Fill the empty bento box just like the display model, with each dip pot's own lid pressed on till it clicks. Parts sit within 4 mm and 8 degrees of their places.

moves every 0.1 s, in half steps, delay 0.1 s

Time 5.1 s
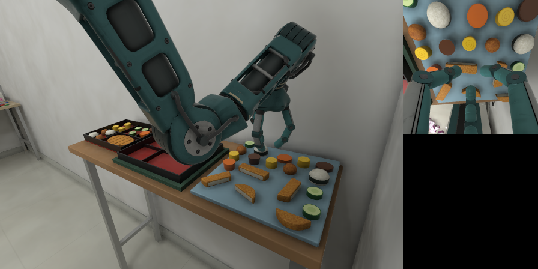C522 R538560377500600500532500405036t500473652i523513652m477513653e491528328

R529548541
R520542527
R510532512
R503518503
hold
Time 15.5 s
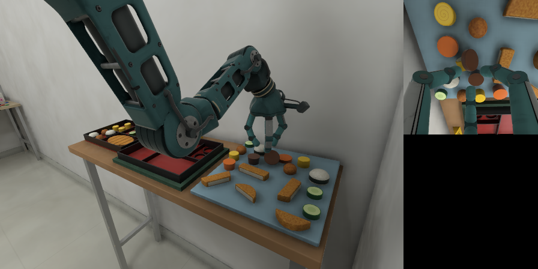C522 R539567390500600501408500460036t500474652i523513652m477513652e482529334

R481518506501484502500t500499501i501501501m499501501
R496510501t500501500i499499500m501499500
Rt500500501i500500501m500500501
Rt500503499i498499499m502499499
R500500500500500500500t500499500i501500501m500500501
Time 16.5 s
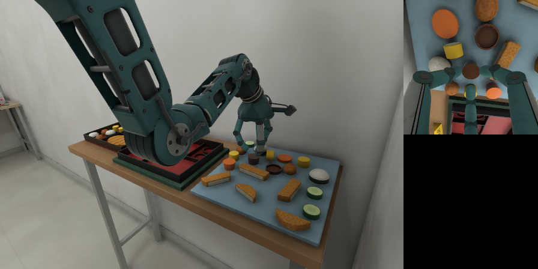C522 R533570392500600501416500446038t500472652i524514653m477513653e479530331

R505484493518528521500
R508484491528544534500
R510486487536562545500
R511486485541574554500
R510488484541580557500
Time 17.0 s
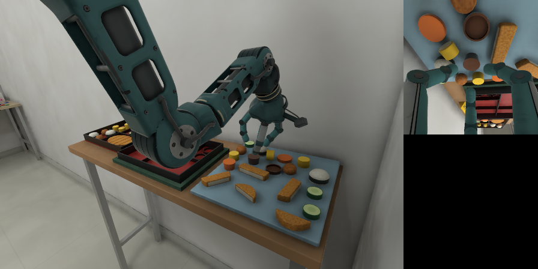C522 R534566390478594528404484479049t500467652i529517653m472516653e483530329

R508490485538582557500
R505492485535582557500
R505494485531584558500
R505496485526584559500
R505496488524586559500
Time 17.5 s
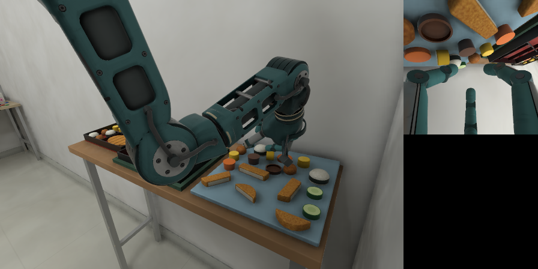C522 R536563388476563574430436532049t500467652i529517653m471516653e482531322

R504498489521586558500
R504500489518586558500
R505500490514588559500
R504500492511588562500
R504500492508588562500
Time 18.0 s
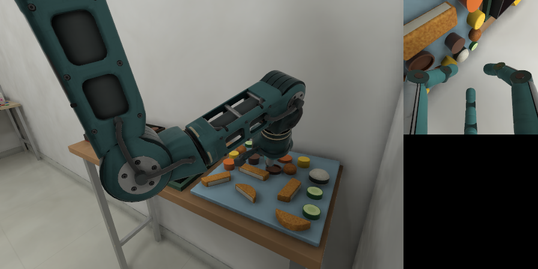C522 R538562385514546588506411545049t500467652i529517653m471516653e473533316

R505502490503586563500
R506502492501586562500
R508504494498586565500
R509506495493584566500
R510506494489584567500
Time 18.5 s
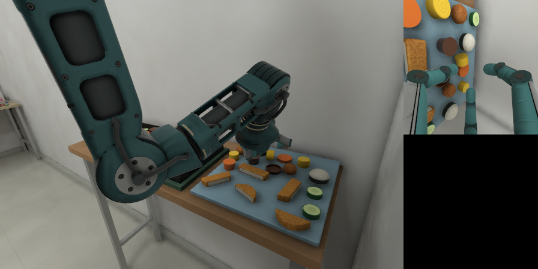C522 R540563382546566560580440505050t500467652i529517653m471516653e473533317

R512508492485582568500
R512510492482582568500
R513514494476580568500
R512516492475574566500
R510514494474562559500
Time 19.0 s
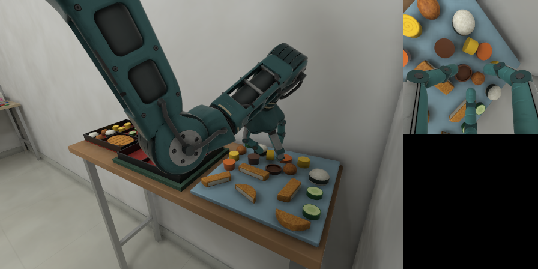C522 R543566380529594521587484454050t500467652i529517653m471516653e486530325

R509514495476546546500
R505516496483528530500
R502516496492514515500
R500510497497504505500
hold
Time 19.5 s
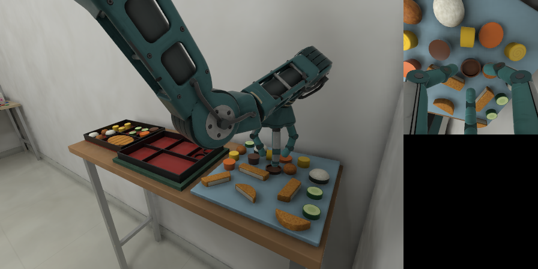C522 R543571378502600501572500431050t500467652i529517653m471516653e498524332

hold
R500524500498496501500
R503546500498494504500
R501546502498494504500
R503530500
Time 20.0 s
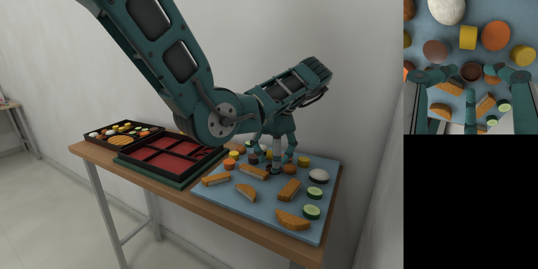C522 R543577378500600500574500433050t500467652i529517653m471516653e499523333

R500516500
hold
hold
Rt500502500i497499500m502499500
Rt500504500i496497500m504498500
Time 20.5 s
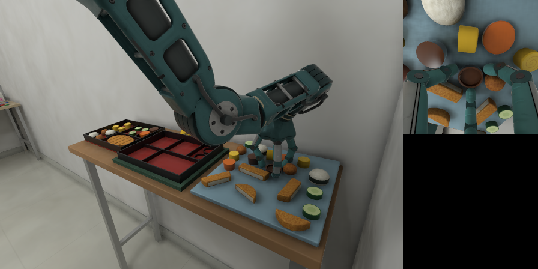C522 R544579378500600500575500434049t500467652i529517653m472516652e500523333

R500500500t500504500
Rt500504500i496497500m504498500
Rt500504500i496498500m504498500
Rt500502500i496498499m503498499
Rt500501499
hold
Rt500502499
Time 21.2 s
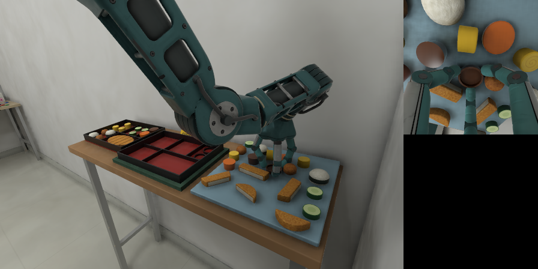C522 R544579378500600500575500434041t500471653i525514653m475514653e500523333

Ri498499499
hold
hold
R500472500
R497444500499502498500
R494440500502508496500
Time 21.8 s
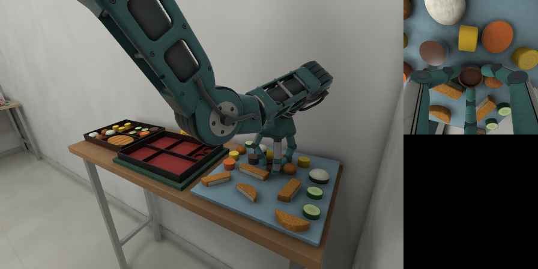C522 R544574378500600500574500433041t500471652i525514652m475514652e500523333

R484454503503516495500
R461464507499520498500
R432468513491520502500
R405474521485520510500
R384482525477522517500
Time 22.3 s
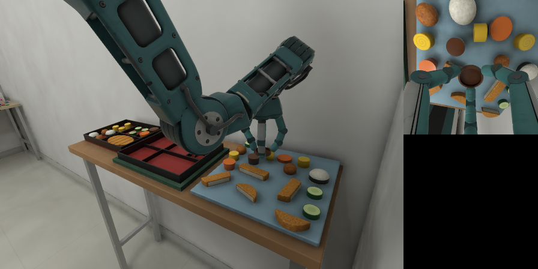C522 R533564380501600497564497423041t500471652i525514652m475514652e494526332

R374488528474522522500
R371492528471520525500
R373494527468516527500
R374498528464514528500
R374502528459512529500
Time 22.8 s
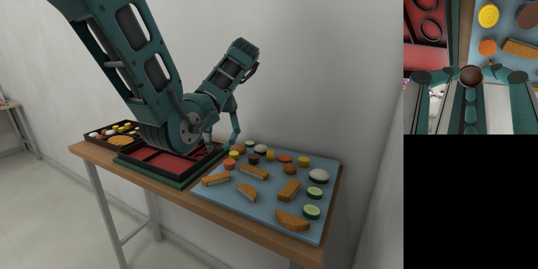C522 R501562386480594474552488415041t500471652i525514652m475514652e484528336

R374506528456510529500
R374510528455508528500
R376514527455508525500
R392518524460508521500
R416520519469506516500
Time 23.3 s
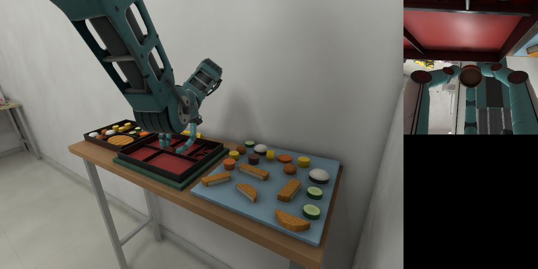C522 R467563392457570443551466421041t500471652i525514652m475514652e479524349

R447524511482504510500
R473530505491502505500
R491536502
R500536500
R503530500
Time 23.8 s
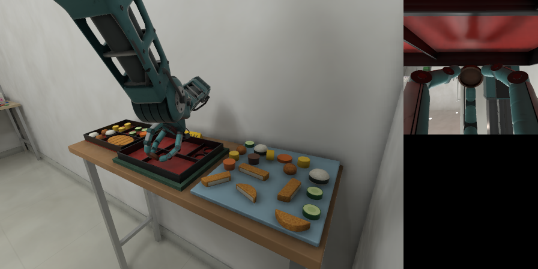C522 R457571394452559435552459425041t500471652i525514652m475514652e477521355

R501520502
R500510500
hold
hold
hold
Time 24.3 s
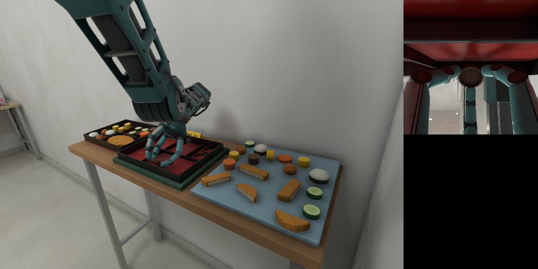C522 R457574394452559435551459424041t500471652i525514652m475514652e477521356

R500506500
R500512500
R500514500
R500510500
R497506497
R496502495
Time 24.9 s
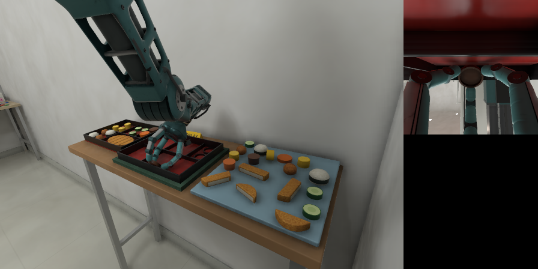C522 R457577394452559435551459424041t500471652i525514652m475514652e477520356

R495500494
hold
R498500494
hold
hold
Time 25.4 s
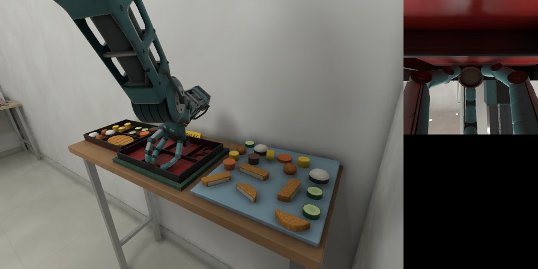C522 R457577393452559436551460424041t500471652i525515652m476514652e476521355

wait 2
Rt500501499m502499499
Rt500501500i499500500m501500500
Rt500499500i501500500m499500500
Rt500498500i502501500m499501500
Rt500498500i502501500m498501500
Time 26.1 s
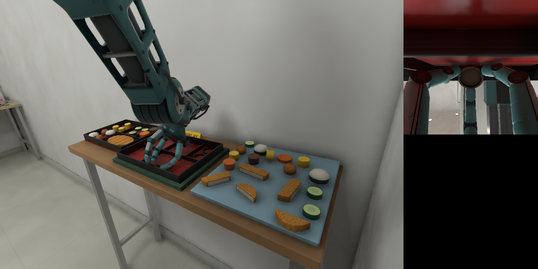C522 R457577393452559435551459424042t500470652i526515653m475515652e476521355

Rt500497500i503501500m497502500
Rt500496500i503502500m496502500
hold
Rm498501500
hold
R501498502
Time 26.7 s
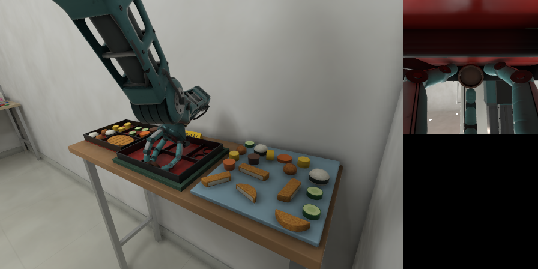C522 R456577393452559435551459424052t500466652i530517653m470517652e476521355

R503496503
R504494507
R506488510
R509482511504500499500
R505474506517500489500
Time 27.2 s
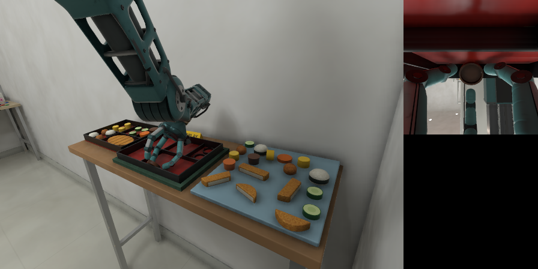C522 R457575395452559436551460424052t500465652i530517653m470517652e477521356

R499468498530500477500
R494466492541500468500
R494468490548500464500
R494476490554500459500
R491486489560498454500
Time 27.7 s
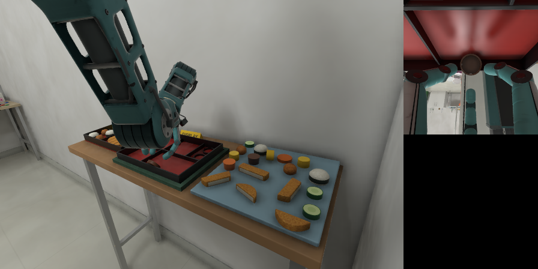C522 R458568395470587460543475413052t500465652i530517653m470517652e471528342

R491496489559498455500
R492502491548500464500
R495506494533500477500
R499504498515500490500
hold
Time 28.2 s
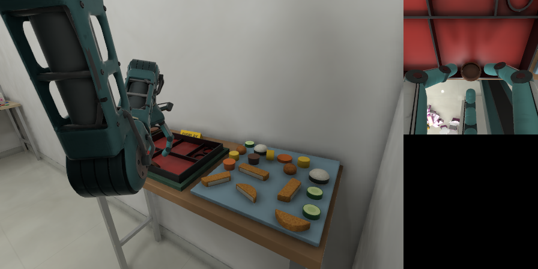C522 R457568393500600500539500408052t500465652i530517653m470517652e464534317

R501500502500500500500
R500502500
hold
R499506498
R499518496
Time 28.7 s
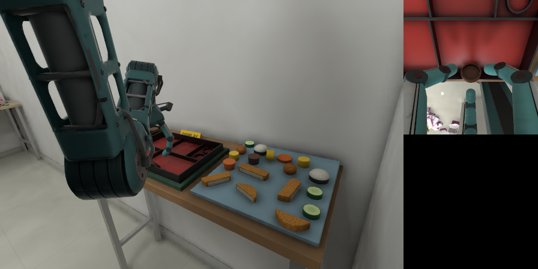C522 R457569394500600500539500408052t500465652i530517653m470517652e464534315

R499526496
R499524498
R503516503
R504506505
R506500508
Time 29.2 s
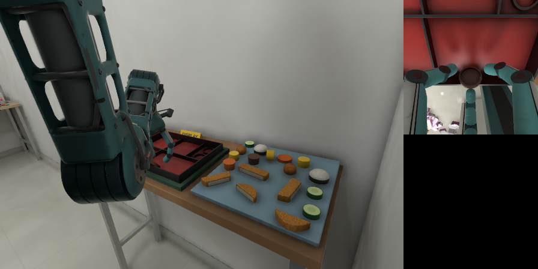C522 R457574393500600500539500408052t500465652i530517653m470517652e464534313

R505496509
R505494509
R508492509
R509494511
R512496514
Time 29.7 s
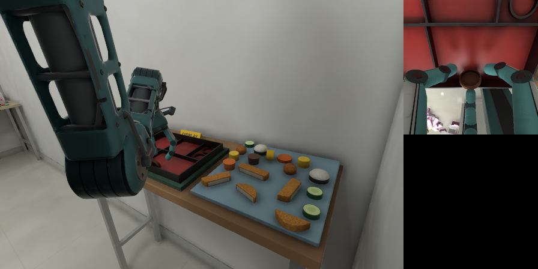C522 R459572396500600500539500408052t500465652i530517653m470517652e465534316

R513498518
R515500521
R515502521
R514500520
R513500515
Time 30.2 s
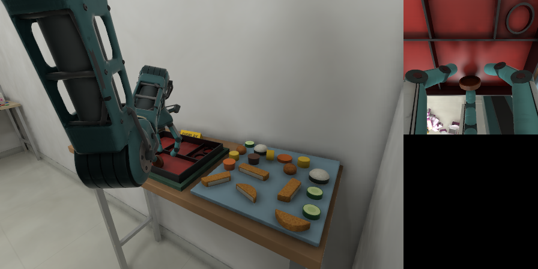C522 R462572400500600500539500408052t500465652i530517653m470517652e465533320

R506500508
hold
hold
hold
hold
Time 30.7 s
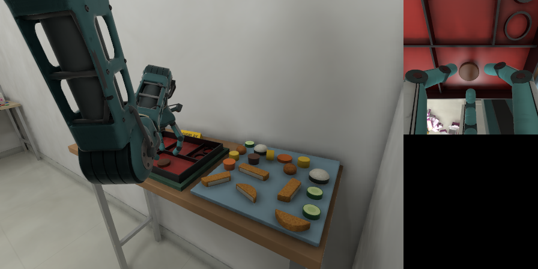C522 R463572402500600500539500408052t500465652i530517653m470517652e465533322

hold
R500484500500496500500i498499500m501499500
R499470498500492500500t500502500i496498499m504498499
R497472500500478500500i499500500m501499500
R496486498500464500500t500503499i497498499m503498499
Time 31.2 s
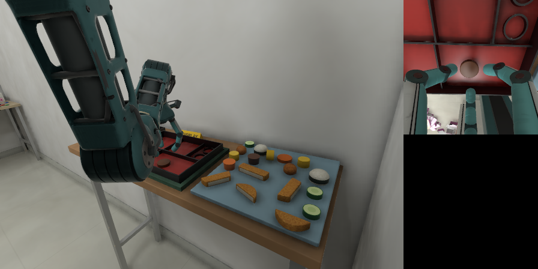C522 R463568402500600500543500410048t500466652i528516652m472516652e465533323

R495496497500448500500t500500501i501501500m499501500
R493502495500440500500
R495506497500444500500t500499501m498501501
R495508497498454501500
R496512498498470501500
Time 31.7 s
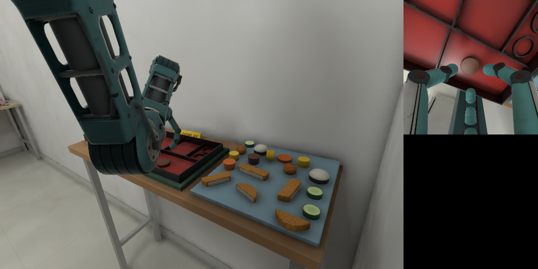C522 R462568401500600501578500438049t500467653i528516652m471517652e467532327

R497516500500484500500
R499512498500494500500
hold
hold
hold
R502526499
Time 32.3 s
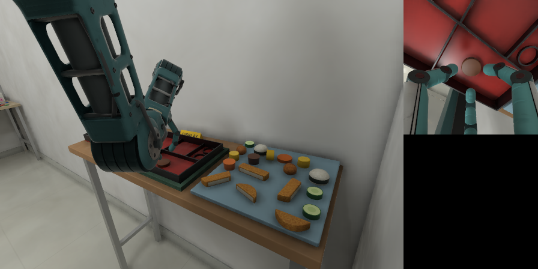C522 R461571401500600500585500447050t500467653i528516652m471517653e467532329

R502548499
R502550499
R501534502
R501518502
R500506500
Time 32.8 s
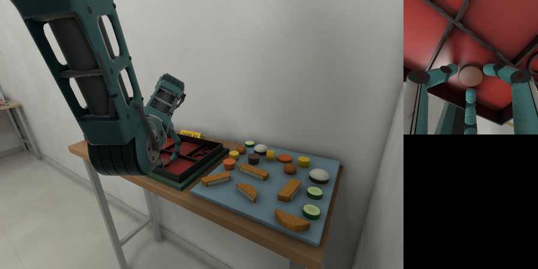C522 R461580401500600500585500447050t500467653i528516652m471517653e467532327

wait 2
Rt500506499i496498500m504498500
hold
R498500501t500506500m504498500
Rt500504500i496498500m504498500
Rt500499500i500500501m501500500
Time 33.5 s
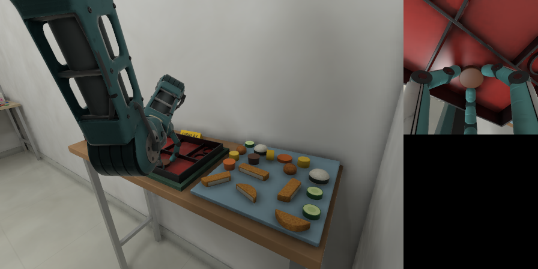C522 R461580401500600500585500447041t500473653i525515652m474515652e467532327

Rt500502499i497498499m504498499
hold
Rt500504499i496498499
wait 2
R500472500
R502444499
R506440500500502500500
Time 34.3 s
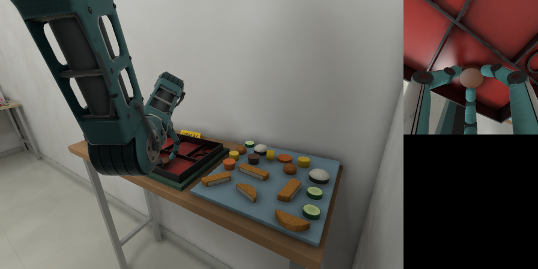C522 R461576401500600500585500447040t500473652i525514653m474515653e467532327

R514454498499506498500
R539464496499514498500
R567472493500524500500
R596480489500536500500
R616486485500546500500
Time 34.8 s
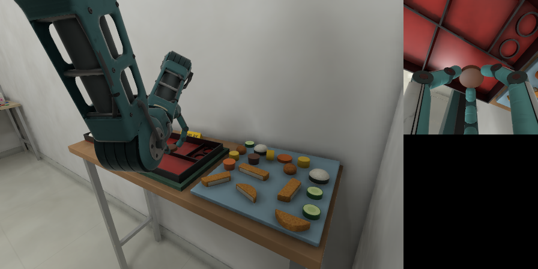C522 R471566400500600501577500437040t500473652i525514653m474515653e468532329

R626492485500550500500
R627496486500550500500
R627500486499548498500
R627504486499548498500
R627510486499550498500
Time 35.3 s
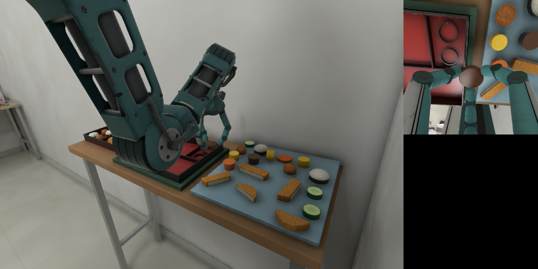C522 R503564396499600500543501410040t500473652i525514653m474515653e475531329

R625512486500548497500
R607514487500542497500
R586518490500532497500
R553520494500520497500
R527520498500510497500
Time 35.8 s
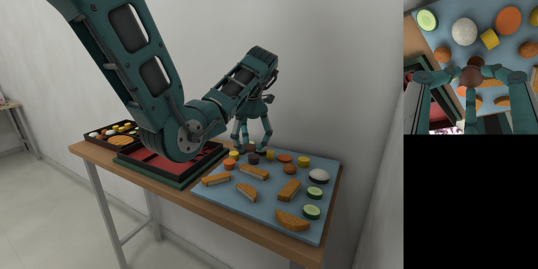C522 R531568392500600500508500400040t500473652i525514653m474515653e485529332

R508514501500504500500
hold
hold
hold
R500510500
R498520501
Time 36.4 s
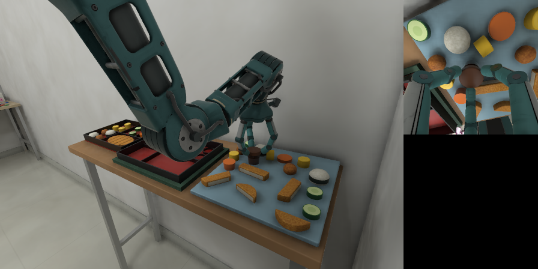C522 R533571392500600500505500400040t500473652i525514653m474515653e486529332

R498524501
R498518501
R500510500
hold
hold
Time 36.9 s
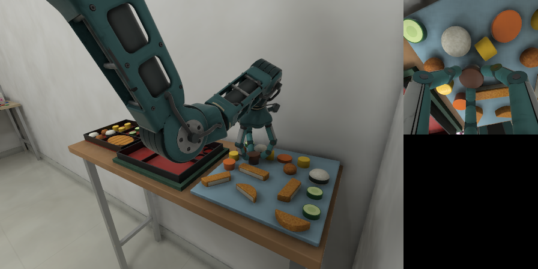C522 R533575393500600500505500400040t500474652i524514653m474515652e486529331

Rt500501500m503498499
Ri499500500m501499500
Rt500499500i501500500m499500500
Rt500499500m499501500
Rt500498500i502501500m498501500
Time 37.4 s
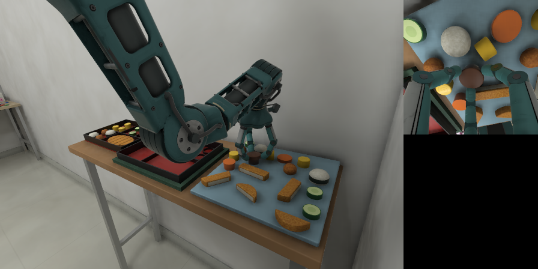C522 R533575393500600500505500400042t500473652i526515653m473515653e486529331

Rt500497500i502501500m498501500
Rt500495500i504502500m496502500
Rt500495500m498501500
hold
hold
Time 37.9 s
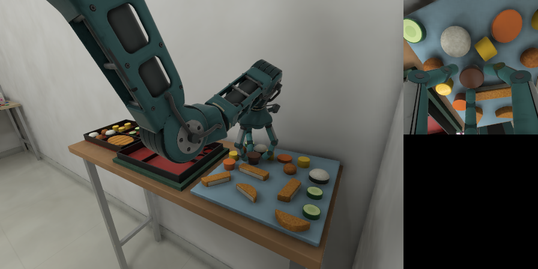C522 R533575393500600500505500400051t500466653i530517653m470517653e486529331

hold
R500496500
R500492500
R500482497
R499476496
R500482497
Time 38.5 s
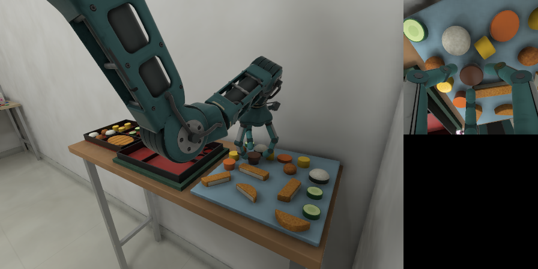C522 R533572392500600500506500400052t500466653i530517653m470517653e486529331

hold
hold
hold
Rt500506500i494497500m505497500
Rt500511500i489494500m510494500
Rt500512500i488493500m511494500
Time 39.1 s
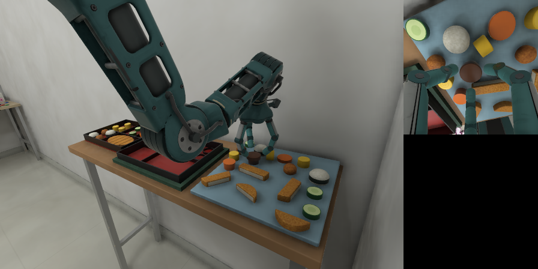C522 R533571392500600500505500400046t500469653i527516653m473516653e486529331

Rt500512500i488493500m511494500
Rt500503499i495497498m504498498
Rt500511495i486492492m514492493
Rt500504500i497498500m504498500
Rt500506498i492496497m507496497
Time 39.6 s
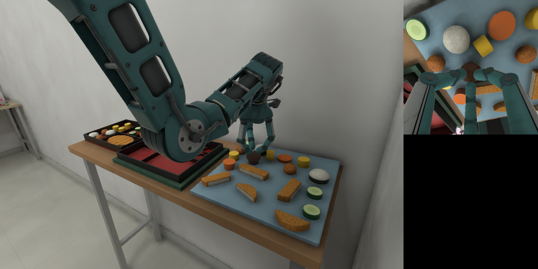C522 R533571392500600500505500400010t500485650i510506649m488507649e486529331

Rt500511494i485491491m514492491
Rt500498501i501501501m498501501
R499502498t500502500i496498499m504498499
R499506498t500494504i507504504m494503505
R500510500t500498501i501501501m499501501
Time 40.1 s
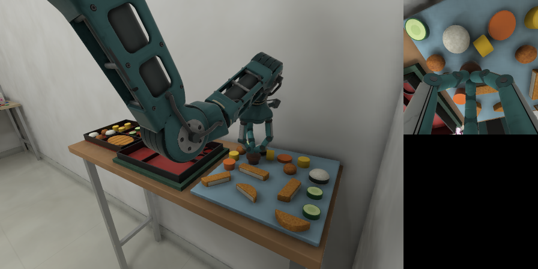C522 R533571392500600500505500400002t500489650i506504649m492505649e486529331

R500512500t500496502i506503503m496503503
R500512500
R500512500t500499501
R500518500i503502501
R500520500i504502502m497502502
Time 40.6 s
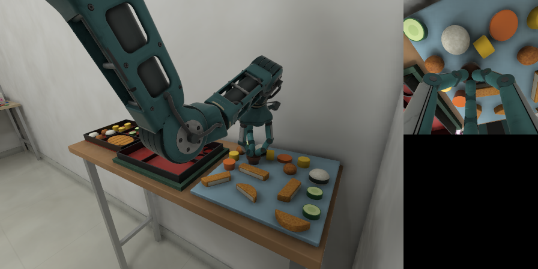C522 R533573392500600501505501400008t500486651i510506651m489506651e486529331

R500524500t500498502i505503502
R500526500m496502502
R499530498t500497502
R499534498i506503503m496502503
R504504505498500501500t500496502m495503503
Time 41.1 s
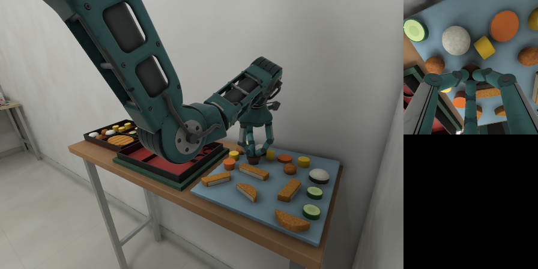C522 R533573392500600502505502400009t500487651i511506651m489506651e486529331

Rt500495503
R505506506500500500500i506503503m495503503
Rt500499500
R499508498
R499508498m498501502
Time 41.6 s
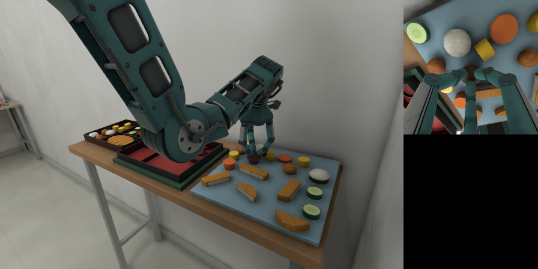C522 R533573393500600502505502400015t500484653i514508653m486508653e486529331

Rt500501500i503502502
R499502498
R499496498i502501501m498501501
R500490500
R500486500i500500499
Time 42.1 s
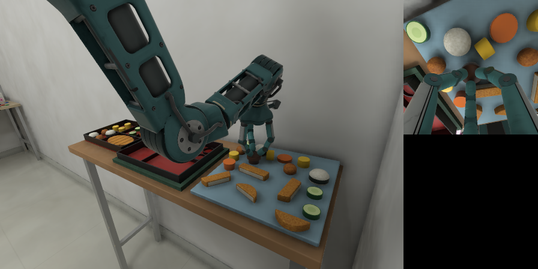C522 R533572393500600502506502400017t500485653i516509654m485508654e486529331

R500488500i498499499m502499499
Ri497499499
R500498500
Rm501499499
Rt500499499m500500499
R500492500496500498500t500494500i505503500m495503500
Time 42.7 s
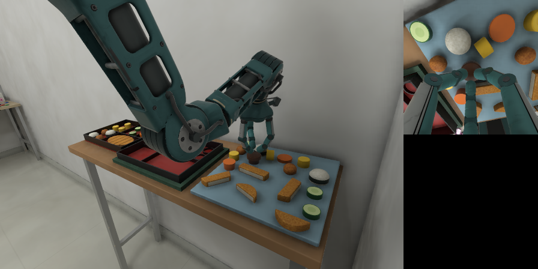C522 R533570393500600502505502400013t500485653i513508653m487507653e486529332

R499482498492500496500t500488500i510506500m490506500
R497484500489500493500t500484500i514508500m486508500
R496492501485500492500i512507500m489507500
R497504500484500490500i507504500
R497514500486500493500
